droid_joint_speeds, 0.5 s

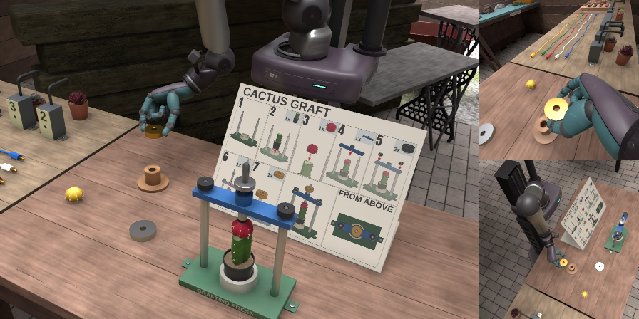R joints 55 52 0 140 -12 -64 52, 343 -261 955, 65 9 -76, 14 -99 0, 27, tips 15 17 124, 15 74 125, 6 45 63, -10 42 56, -22 42 51. Torso joints 812. Base. Camera 1140 333 1479, -78 -35 -52, -44 90 5

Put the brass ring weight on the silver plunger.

[-0.50, -0.44, 0.30, 0.05, 0.57, 0.38, -0.15, 0.87, 0.000, 0.000, 0.000, 0.000, 0.000, 0.000, 0.000, 0.000, 0.000, 0.000, 0.000, 0.000, 0.000, 0.000, 0.000, 0.000, 0.000, 0.000, 0.000]
